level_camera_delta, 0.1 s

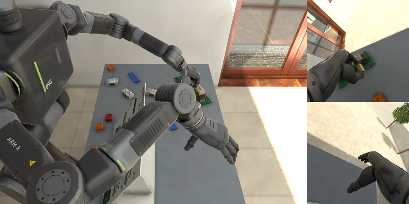R 157 593 435, 0 100 0, 99 0 -15, 96, tips 15 -12 123, 21 106 124, 4 106 125, -13 107 122, -28 104 102. L 184 831 985, -2 100 -1, -96 -2 -29, 14, tips 19 -26 124, 15 -66 125, 7 -43 68, -9 -40 61, -20 -38 54. Base. Camera 1688, 0 69 73, 100 0 0

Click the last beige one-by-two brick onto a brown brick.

R500500500500500500500t500500500 L550497499501499499486t502472490i505526489m500500501r500500500l501500500 B500500500
